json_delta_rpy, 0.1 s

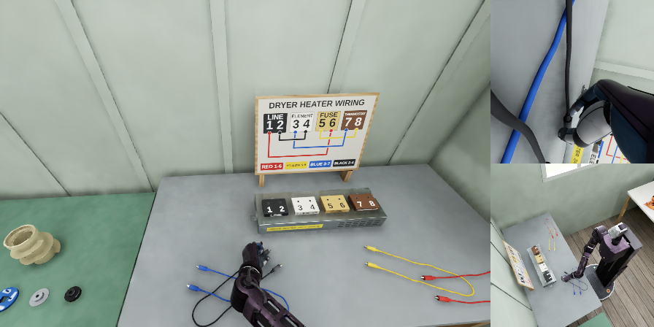R 465 -83 829, 39 -70 -60, 87 49 0, 12, tips 12 22 105, 12 56 106, 5 37 62, -8 34 55, -18 33 50. Base. Head -3 42. Camera 133 -6 1538, 74 -4 -67, -5 -100 0

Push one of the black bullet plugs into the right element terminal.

{"arm": {"grip": 0.07, "thumb": {"thumb_x": 0.5, "thumb_y": 5.6, "thumb_z": -0.3}, "index": {"index_x": 1.2, "index_y": -6.6, "index_z": -0.3}}}
